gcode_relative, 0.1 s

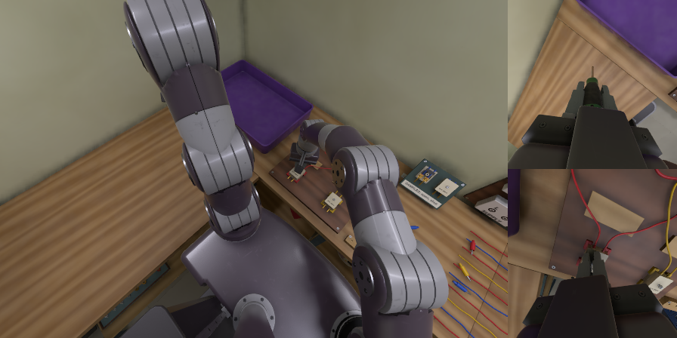R 391 209 39, 1 0 -100, 56 -83 0, 8. L 202 583 267, 10 28 -96, 43 -88 -21, 31. Base. Camera -13 50 749, 34 34 -88, 71 -70 0

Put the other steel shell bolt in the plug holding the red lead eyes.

T1 G91 G1 X-0.1 Y0.1 Z0.5 A0.0 B0.0 C0.0 S18.0
T2 G91 G1 X0.0 Y0.0 Z0.0 A0.0 B0.0 C0.0 S20.6
